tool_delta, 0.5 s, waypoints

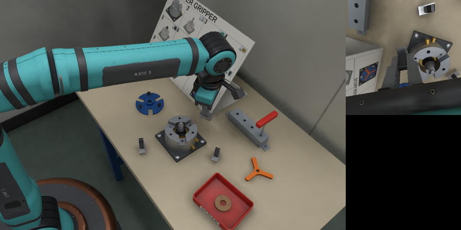R 107 703 573, 2 100 3, -41 4 -91, 14. Camera 840, 0 79 62, 100 0 0

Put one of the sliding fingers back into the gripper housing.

R420547468508500500487
